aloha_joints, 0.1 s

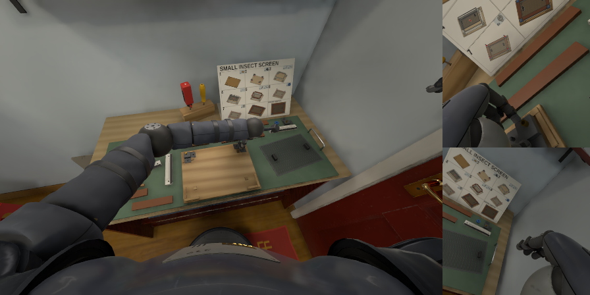R joints -34 83 88 119 96 -105 22, 339 -445 1278, 0 0 -100, 100 0 0, 96, tips 15 -12 123, 21 106 124, 4 106 125, -13 107 122, -28 104 102. L joints 68 -4 -93 69 38 -84 88, 552 -93 872, -11 7 -99, -98 -18 9, 14, tips 15 -27 124, 16 -67 125, 7 -45 63, -10 -42 56, -22 -41 51. Torso joints 755. Base. Head 0 55. Camera 122 -1 1456, 57 0 -82, 0 -100 0
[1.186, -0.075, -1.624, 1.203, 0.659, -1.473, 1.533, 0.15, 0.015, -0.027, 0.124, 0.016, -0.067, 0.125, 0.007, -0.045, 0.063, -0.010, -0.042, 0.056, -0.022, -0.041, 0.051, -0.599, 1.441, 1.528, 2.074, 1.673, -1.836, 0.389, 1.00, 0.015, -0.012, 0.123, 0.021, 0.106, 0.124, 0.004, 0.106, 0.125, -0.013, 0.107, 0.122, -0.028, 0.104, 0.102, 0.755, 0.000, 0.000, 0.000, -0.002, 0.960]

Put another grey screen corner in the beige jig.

[1.163, -0.081, -1.602, 1.190, 0.629, -1.475, 1.518, 0.00, 0.016, -0.038, 0.121, 0.017, -0.056, 0.122, 0.007, -0.045, 0.063, -0.010, -0.042, 0.056, -0.021, -0.041, 0.051, -0.598, 1.441, 1.528, 2.073, 1.673, -1.837, 0.388, 1.00, 0.015, -0.012, 0.123, 0.021, 0.106, 0.124, 0.004, 0.106, 0.125, -0.013, 0.107, 0.122, -0.028, 0.104, 0.102, 0.755, 0.000, 0.000, 0.000, -0.002, 0.960]
